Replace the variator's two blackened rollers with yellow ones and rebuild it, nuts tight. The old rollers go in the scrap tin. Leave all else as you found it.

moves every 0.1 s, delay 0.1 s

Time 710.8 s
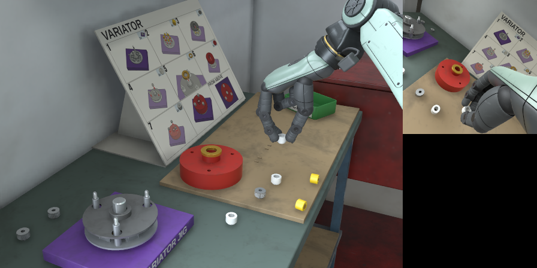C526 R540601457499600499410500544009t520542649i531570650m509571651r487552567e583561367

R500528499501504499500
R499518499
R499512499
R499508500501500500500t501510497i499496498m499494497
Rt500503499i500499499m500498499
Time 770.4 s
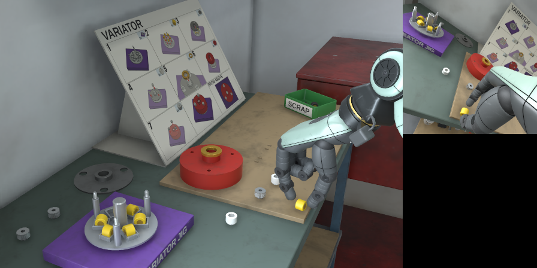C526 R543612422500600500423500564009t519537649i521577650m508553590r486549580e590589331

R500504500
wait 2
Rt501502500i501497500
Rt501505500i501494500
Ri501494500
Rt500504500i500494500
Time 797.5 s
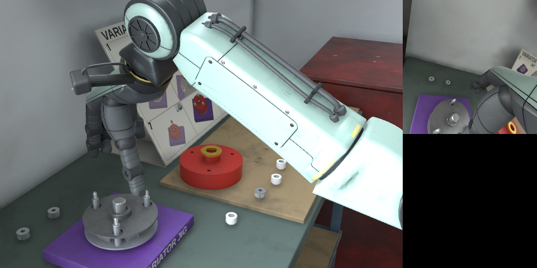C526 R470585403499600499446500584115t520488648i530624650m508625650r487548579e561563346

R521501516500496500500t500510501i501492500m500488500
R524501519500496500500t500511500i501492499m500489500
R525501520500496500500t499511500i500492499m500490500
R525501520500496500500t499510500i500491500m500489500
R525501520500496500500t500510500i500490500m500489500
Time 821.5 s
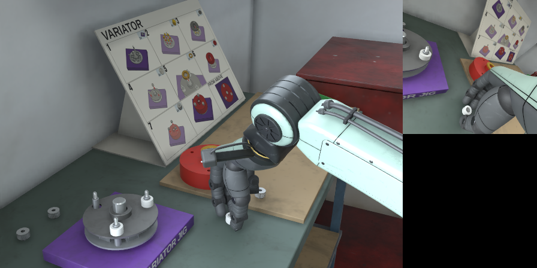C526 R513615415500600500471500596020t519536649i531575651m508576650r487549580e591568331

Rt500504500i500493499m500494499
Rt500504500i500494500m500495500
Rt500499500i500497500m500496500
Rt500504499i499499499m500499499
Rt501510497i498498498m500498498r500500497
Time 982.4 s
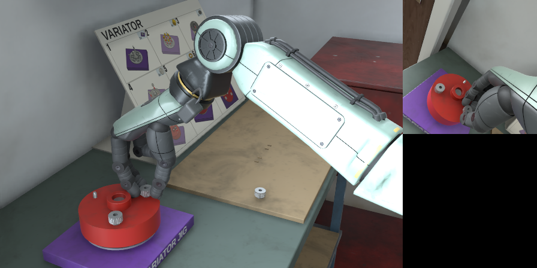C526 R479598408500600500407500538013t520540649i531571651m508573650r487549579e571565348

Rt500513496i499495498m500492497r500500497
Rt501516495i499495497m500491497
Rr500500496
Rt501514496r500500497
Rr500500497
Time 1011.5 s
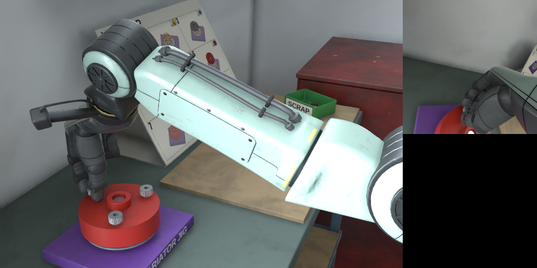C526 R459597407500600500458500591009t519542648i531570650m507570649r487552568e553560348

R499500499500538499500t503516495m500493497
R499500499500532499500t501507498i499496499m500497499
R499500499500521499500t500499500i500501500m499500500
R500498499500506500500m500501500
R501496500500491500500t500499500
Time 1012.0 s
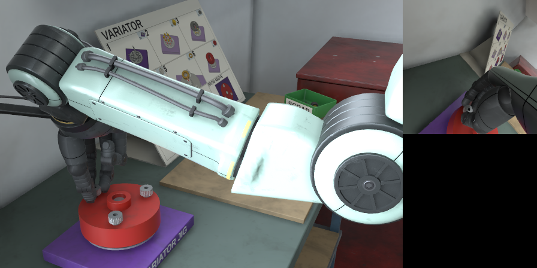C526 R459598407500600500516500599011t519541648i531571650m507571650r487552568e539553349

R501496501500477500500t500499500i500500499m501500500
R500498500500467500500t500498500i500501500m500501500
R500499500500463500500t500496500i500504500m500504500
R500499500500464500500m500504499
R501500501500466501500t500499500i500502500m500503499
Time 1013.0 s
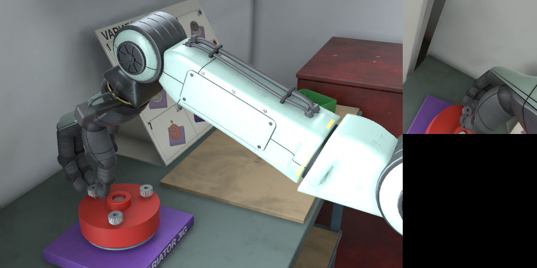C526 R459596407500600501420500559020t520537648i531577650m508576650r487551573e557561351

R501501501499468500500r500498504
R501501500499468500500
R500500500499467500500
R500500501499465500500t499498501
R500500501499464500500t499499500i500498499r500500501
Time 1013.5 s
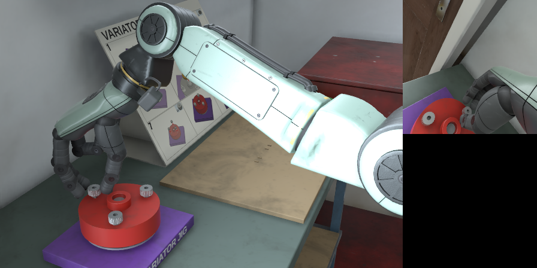C526 R459596407500600501400500502020t520537648i531577650m508576650r487548579e555558360

R500500501499462500500t500504500i500494499m500496500
R500500500499461500500t500506500i500494500
R501501501499468499500t500505500m500495500
R501503501499479499500t500499500i499496500m500495500
R501503500499489499500t500502499i499499499m499500500
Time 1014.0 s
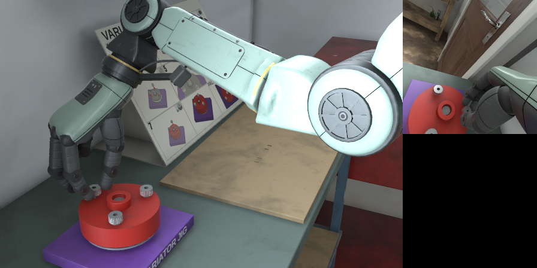C526 R459597408499600501421500438013t520539649i531571650m508572650r487548580e544548373

R501502500499496499500t500509498i499496499m500498499r500500499
Rt501517495i499493497m500495497r500500496
Rt502520493i499490497m500492496
Rt502519494i498490497r500500496
R500500499500506500500r500500497
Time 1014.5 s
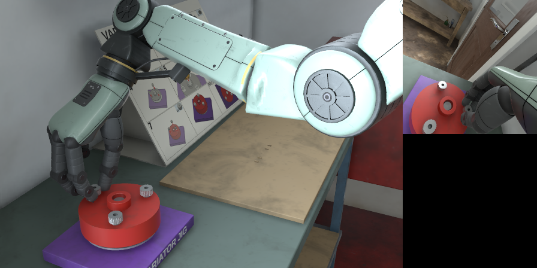C526 R459597408500600500428500430010t519541648i531570650m508571649r487548576e541545376

R500500499500514500500r500500497
R500500499500524500500r500500497
R500500499500533500500r500501497
R500500499501537500500
R500500499501537500500r500501497
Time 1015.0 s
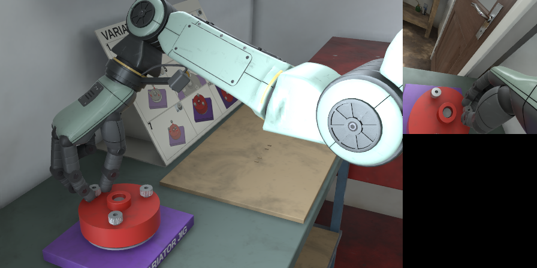C526 R459597408500600499409500459010t519541648i531569650m508571649r487549572e548552369

R500500499500536501500
R500500499500534501500
R500500499501533500500m499491496r500501498
R500500499501533500500
R500500499501532500500
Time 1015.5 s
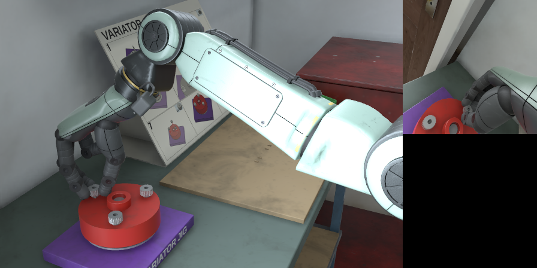C526 R459597407500600499403500525009t518542648i531570650m508571649r487550569e557560356

R500500499501531500500
R499500499500532500500
R499500499500532499500
R500500499501532499500
R500500499501533499500
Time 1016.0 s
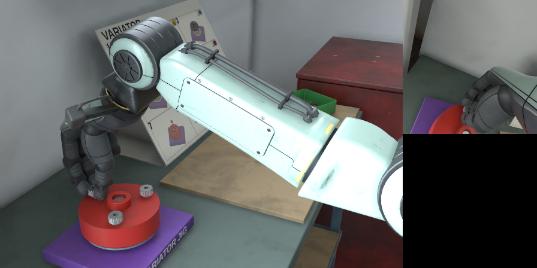C526 R459597407500600499435500576009t518542648i531570650m507571649r487551567e557561349

R499500499500535499500
R499500499500537499500
R500500499500538499500
R500500500500533499500t502509497i499495498m500495498r500501500
R500500499500523499500t499500500i500499500m500499500r500500501
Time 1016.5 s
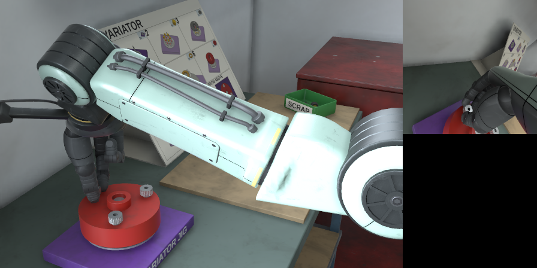C526 R459597407499600500497500600009t518542648i531570650m507571649r487551567e544556349

R500498500500509499500t500499500i500501500m500501500r500499500
R500496500500493499500r500499500
R501496501500479500500t500499500i500501500m500501500
R501497501500468500500i500501500
R501499500500463500500t500497500i500504500m500504500
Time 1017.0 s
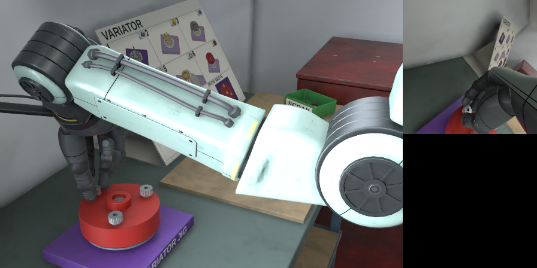C526 R459597407500600500502500600014t518540649i531572650m507573650r487550568e542555349

R501500500500464500500t500497499
R500500501500466501500m500502500
R500500501500466501500t501499500i500502500r500499505
R501500500500466501500m501499500r500499506
R500500500499467501500m501500500r500499509
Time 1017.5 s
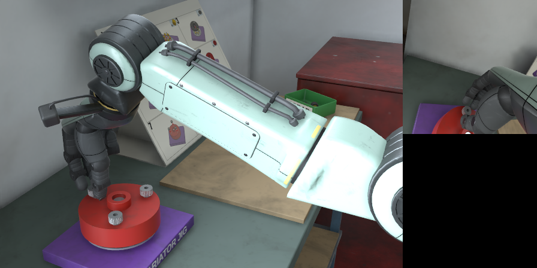C526 R459596407501600500439500579020t518537648i531576650m507576650r487550568e555561349

R500500500499468501500r500499507
R500500501500469500500t500499500
R500500501500468500500
R501500501499468500500
R501500501499468500500t500498501
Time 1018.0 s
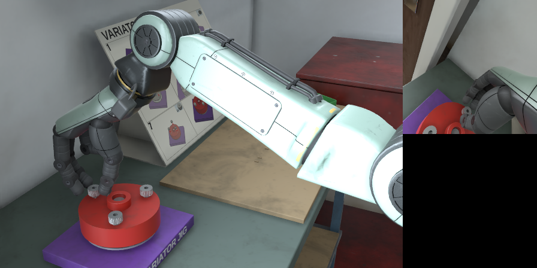C526 R459596407501600501404500529020t519537648i531577650m508576650r487548578e557560355

R500500500499465500500
R500500501499463500500i500498499r500500501
R500500501499462500500t500503500i500494499m500496500
R500499501499461500500t500506500i500494500m500495500r500500501
R500500501499466500500t500506500m500495500
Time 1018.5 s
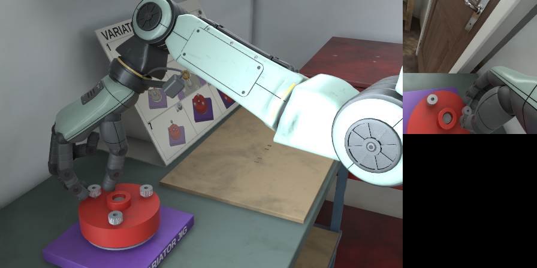C526 R459597407500600501407501463020t519536649i531575650m508575650r487548579e549553367

R500502501499476500500t500506500i500495500m500495500
R501503500499491500500t500502500i499498500m500499500
R501502500499507499500t501509497i499496498m500497498r500500499
R501502500500521499500t501516494i498493497m500494497r500500497
R501502499500532500500t502520493i498490496m499491496r500500496
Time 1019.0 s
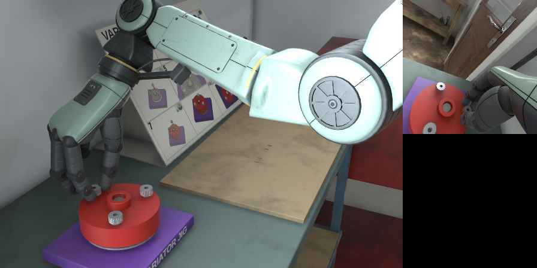C526 R459597408500600500423500436012t519540649i531571650m508571650r487548579e543547374

R501501499500537500500
R500501499500538500500r500500497
R500501499500537500500r500500497
R500501499500535500500r500500497
R500501499501534500500r500501497
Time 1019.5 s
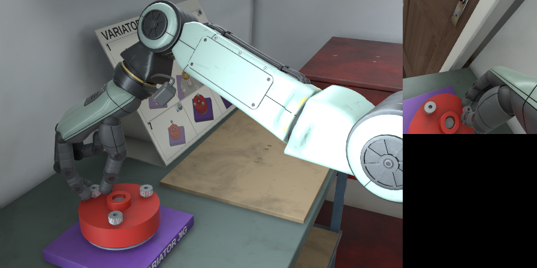C526 R459597407500600499400500497009t519542648i531570650m507571649r487548574e554558361

R500501499501533500500r500501497
R500501499501532500500
R500501499500532500500r500501497
R500501499500532500500
R500501499501532500500
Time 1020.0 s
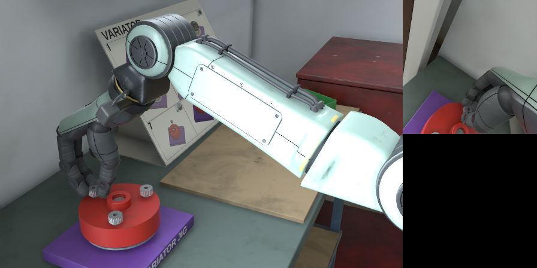C526 R459597407500600499417500556009t518542648i531570650m507571649r487549570e558561352

R500501499501532500500r499502499
R499501499500534500500
R499501499500535499500
R499501499500536499500
R499501499500538499500
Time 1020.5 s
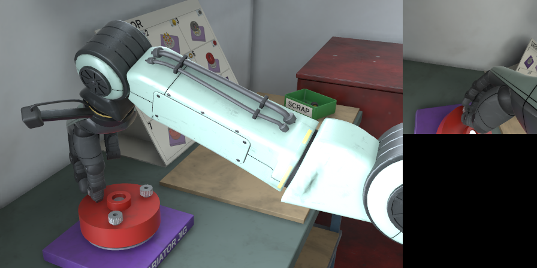C526 R459597407500600500466500594009t518542648i531570650m507571649r486552568e551559348

R500500499500535499500t502511497i499494498m500495498
R500500499500526499500t500502500i500499500m500499500
R500499500500513500500t500499500i500501500m500501500
R500497500500496500500
R500496501500481499500t500499500i500501500m500501500
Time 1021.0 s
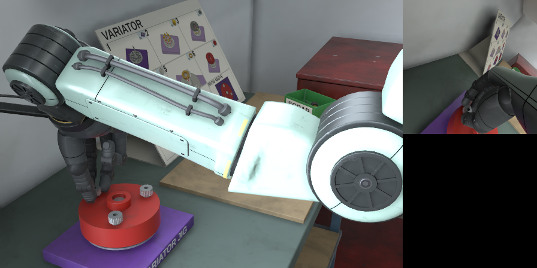C526 R459597407500600500518500598012t518541649i531571650m507572650r486552568e539553349

R501497501500470500500i500501500
R501499500500465501500t500497500i500504500m500503500
R501500500500464501500t500496499m500503499
R500500501500465500500t500497499
R500500501500466500500m500501500r500499503
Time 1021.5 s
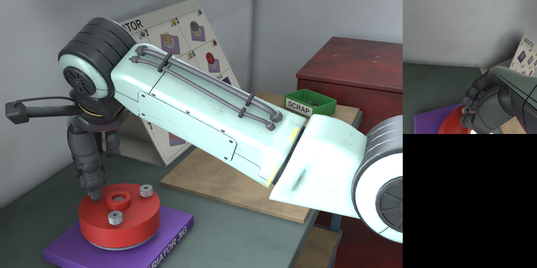C526 R459596407500600500464500593018t518538649i531575650m507575650r486552568e551559349

R500500500500467501500t501500501r500499506
R500499500500468501500t501500501i499500500m501500501r500499506
R501500500499468501500r501499506
R501500501499468501500r501498505
R501500501499468501500r501498504
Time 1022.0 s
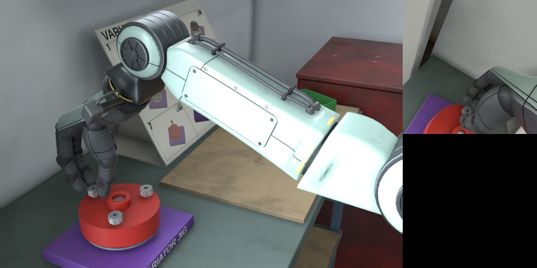C526 R459596407501600501416500554020t519537649i531576650m508576650r486550574e558561352

R500501501499468500500t500498500
R500501501499468500500r500500501
R501500500499466500500t500497500
R501500501499464500500t500499500
R500500501499463500500t500504500i500496500m500496500r500500501
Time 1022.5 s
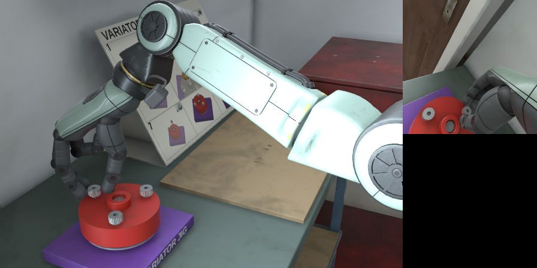C526 R459596407500600501400500494021t519536649i530576650m508576650r487549578e554557361

R499499501499461500500t500505500i500495500m500494500
R500500501499464500500t500505500i500494500
R501502501499474500500t500499500i500494500m500494500
R501503500499485500500t500502499i500498499m500498499
R501502500499493499500t501509497i499496498m500496498r500500499
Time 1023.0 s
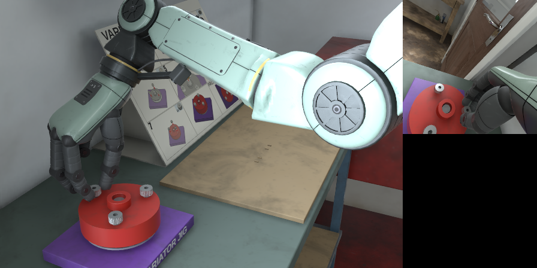C526 R459597408499600500424500435013t520539649i531571651m508571650r487549579e543547374

Rt501518495i499494497m499494497r500500496
Rt502520494i498491497m499492496
Rt501518494r500500496
R501501500500503500500m500491496r500500497
R501501500500511500500r500500497
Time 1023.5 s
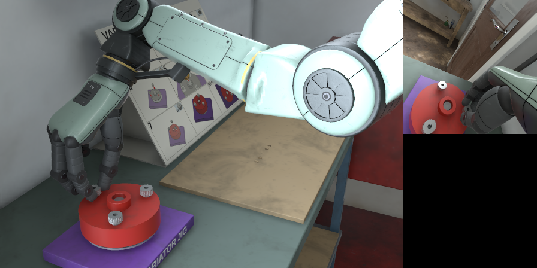C526 R459597408500600500428500430010t520541648i531570650m508570649r487549575e541545376

R501501499500520500500r500500497
R501501499501530500500r500501497
R501501499501537500500
R501501499500537500500t502517495r500501497
R501501499500536500500
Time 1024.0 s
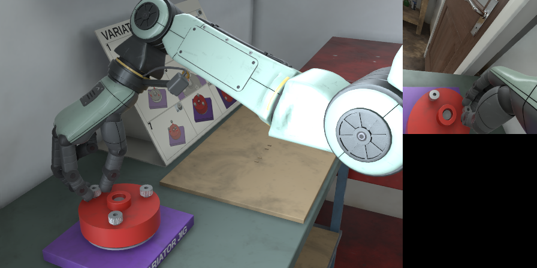C526 R459597408500600500405500467010t519541648i530570650m508570649r487550571e550554367

R501501499500535500500
R501501498500534500500r499502499
R500501498500533500500
R500501498501532500500
R500501498501532500500
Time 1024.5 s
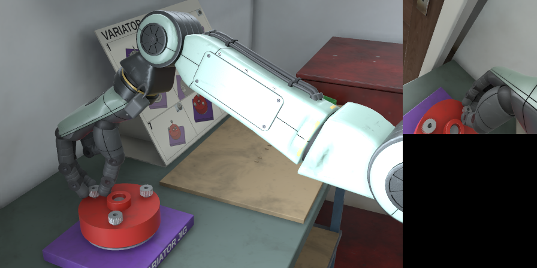C526 R459597407500600499405500532010t519541648i530570650m508570650r486551568e558561355

R500501499500532500500
R500501499500532500500
R500501499500532499500
R500501498500533499500
R499501498500535499500
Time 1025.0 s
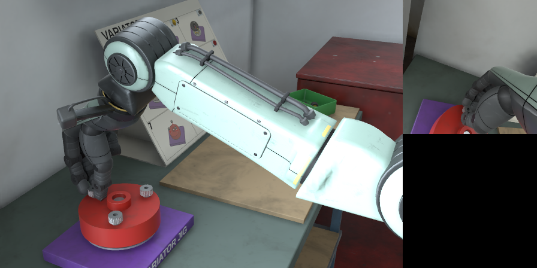C526 R459597407500600499440500580010t519542648i531570650m508570650r486552568e556561349

R499501499500536499500
R499501499500537500500
R499501499501536500500t502512497i499493498m499494498
R499501499500528499500t501503499i500498499m500498499
R499500499500516499500t500499500i500501500m500501500
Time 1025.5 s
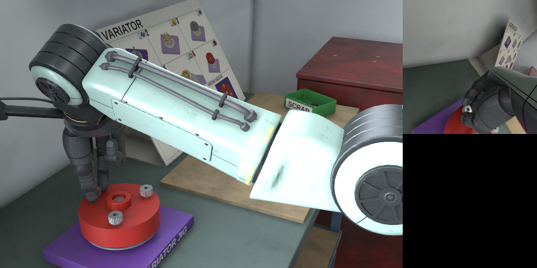C526 R459597407499600500504500600010t519541648i531570650m508570650r486552568e543555349

R500498500500500499500
R500496500500485499500t500499500i499501500m500501500
R500497500500472500500i500501500
R500498500500465501500t500497500i500503500m500503500
R501499500500464501500i500504500m500503500
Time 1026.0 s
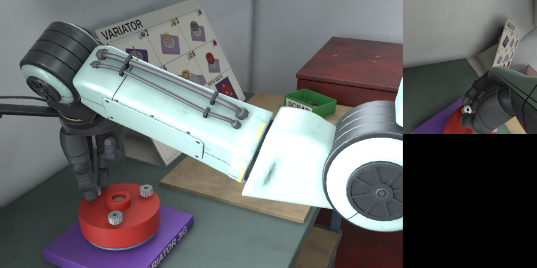C526 R459597407501600500494500600014t519539648i531573650m508573650r486552568e544556349

R501500500500465501500i500503500m500503500
R500500501500466500500r500499502
R500500501500467500500r500498506
R500500501499467501500r500499506
R501500500499468501500r500499507
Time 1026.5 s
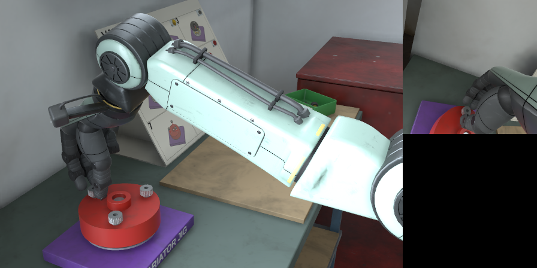C526 R459596407501600501433500574020t519537648i531576650m508576650r486551570e556561350

R501500501499469501500r501499505
R500500501499469501500r501498504
R500500501499468500500t500498501
R501501500499468500500
R501501501499466500500t500497501
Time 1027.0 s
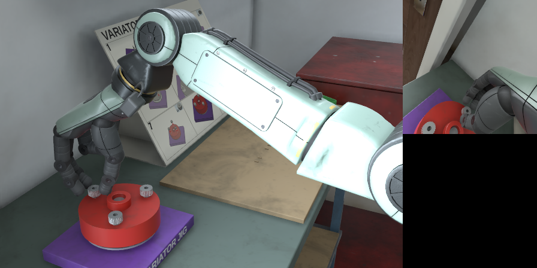C526 R459596407500600501402500522019t519538648i531576650m508576650r487548578e557560356

R500500501499465500500
R500499501499463500500t500503500i500497500m500497500r500500501
R500499500499461500500t500507500i500494500m500495500
R500500500499463500500m500494500
R500502501499472499500t500504500i500494500m500494500
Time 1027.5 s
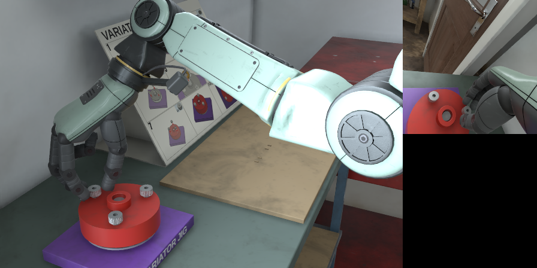C526 R459597407500600501411500455016t519538649i531574650m508574650r487548579e548552369

R501503501499485499500t500501499i500494499m500499499
R501503500499501499500t500507498i499496499m500498499
R501502500500516499500t501515495i498494497m500495497r500501497
R502502500500528500500t502522493i498492496m500491496r500500496
R501501499500536500500i498491496
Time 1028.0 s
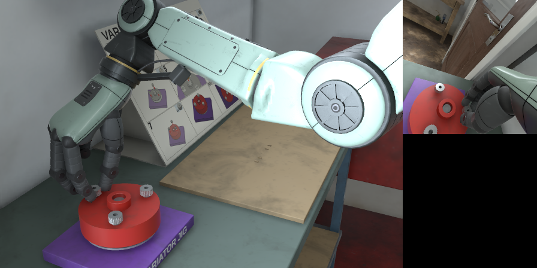C526 R459597408500600500419500441011t519541649i531570650m508571650r487548579e544548373

R501501499500538500500i498490497r500500497
R500501499500537500500m499490496r500500497
R500501499500536500500r500500497
R500501499500534500500r500501497
R500501499500534500500r500501497
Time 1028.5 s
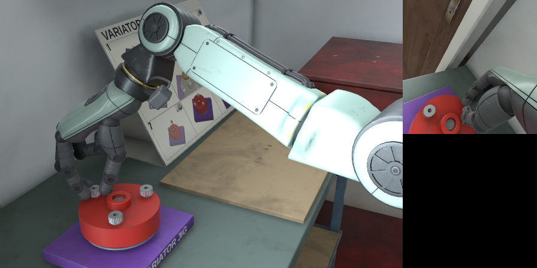C526 R459597407500600500400500505009t519542649i531570650m508571650r487549573e556559359

R500501499500533500500
R500501499501532500500r500501497
R500501499501532500500
R500501499500532500500
R499501499500532500500i498490496r499502499
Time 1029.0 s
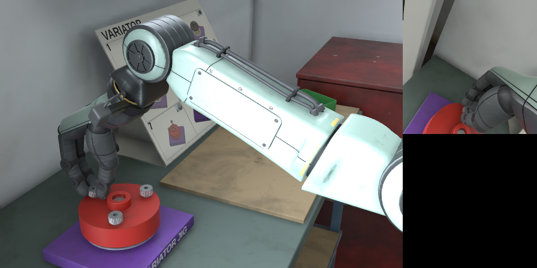C526 R459597407500600500421500562009t519542649i531570650m508571650r487550569e558562351

R499501499500533499500
R499501499500535499500
R499501499500536499500
R499501499500537499500
R499501499500537499500t503515495i498492497m500492497
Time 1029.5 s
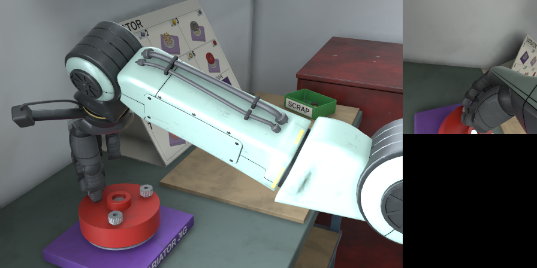C526 R459597407500600499474500597009t519542649i531570650m508571650r486552568e549559348

R500501499501530500500t501506499i499497499m500497499
R500500499501519500500t500499500i500501500m500501500
R500498500500503499500
R500497501499488499500t500499500
R500497501499475500500i500501500m500501500
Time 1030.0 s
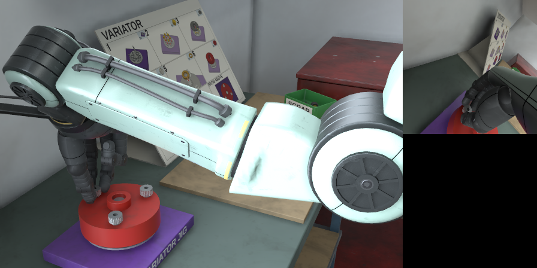C526 R459597407500600500515500599013t519540649i531572650m508572650r486552568e539553349

R501498500500466500500t500498500i500502500m500502500
R501499500500463501500t500496499i500504499m500505499r500499503
R500500500500464501500i500503500r500499506
R500500501500466501500m500502500r500499506
R501500501500467501500t500499500r500499506
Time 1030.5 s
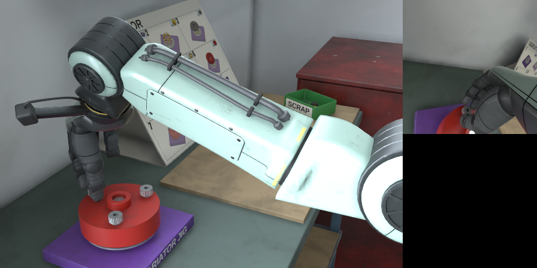C526 R459597407501600500456500590020t519537648i531575649m508577649r486551570e552560349

R501499501500468501500r501498505
R501500500500468501500i499500500m500499500r501498505
R500500500499468501500t500500501
R501501501499469500500
R501501501499469500500
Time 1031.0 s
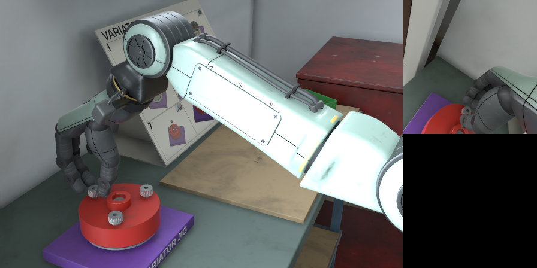C526 R459596407500600501412500547020t520537648i531576650m508576650r487549579e558561352

R501501501499468500500t500498501
R500500501499466500500t499496501
R500500500499465500500
R500500501499464500500t500503500i500498500m500498500
R500500501499462500500t500508499i500494500m500495500
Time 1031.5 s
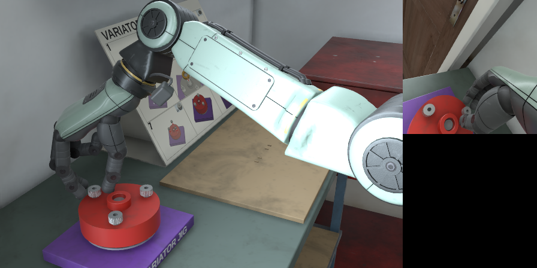C526 R459596407500600501401500486021t519536649i530576650m508576650r487549579e553557363

R500500501499461500500
R501501501499469499500t500502499i500494500m500495500
R501503501499481499500i500499499m500498500
R501503500499491499500t500507498i499495498m500497499
Rt501515495i499493497m500495497r500500497
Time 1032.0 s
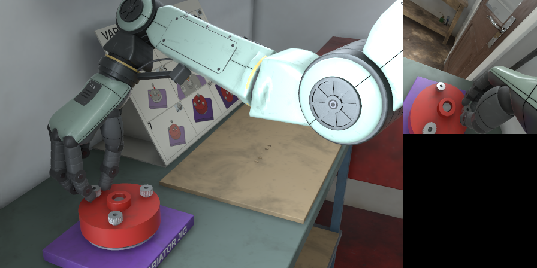C526 R459597408499600500426500432013t520539649i531571651m508571650r487549579e542546375

R501500500500499500500t502521493i498490497m500492496
Rt502520494r500500496
Ri498490497r500500497
R500500499500501500500t501518494r500500497
R500501499500508500500r500500497
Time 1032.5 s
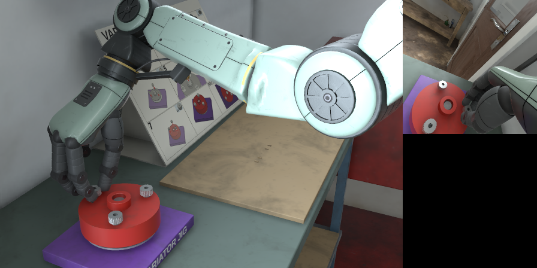C526 R459598408500600500428500430010t520542648i531571650m508571649r487549575e542545376

R500501499500516499500r500500497
R501501499500526499500t502518494r500501497
R500501499500535500500m499491496r500501497
R500501499500537501500
R500501499500536501500t504518494r499501498
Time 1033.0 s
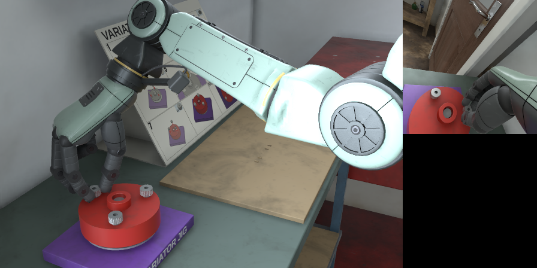C526 R459598408501600500407500462010t518542648i531570650m508571649r487550570e549553368

R500501499500536500500
R500501499501534500500
R500501499501533500500r500501499
R500501499501533500500
R499501499501532500500
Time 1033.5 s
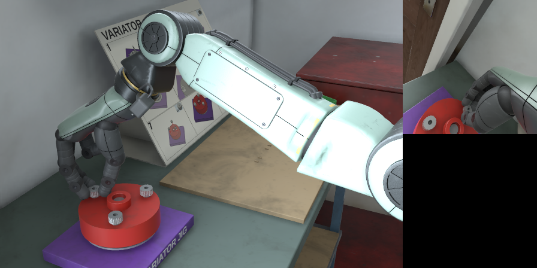C526 R460598407500600500404500527009t519542648i531570650m508571649r486551568e558560355

R499501499500532500500
R500501499500532500500
R499501499501532499500
R499501499501532499500
R499501499500533500500
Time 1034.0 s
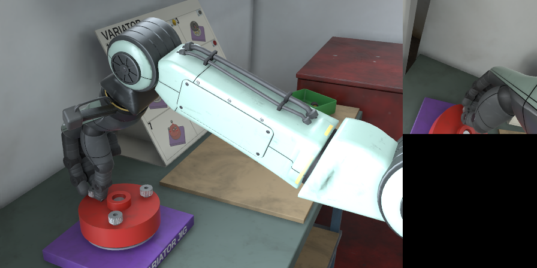C526 R459598407500600500437500578009t519542648i531570650m508571649r486551568e556561349

R499501499500534500500
R499501499500535499500
R499501499500538499500t504517495m500492497
R499501499500532499500t502508498i499495499m500496499
R500500499500522499500t500499500i499500500m500499500
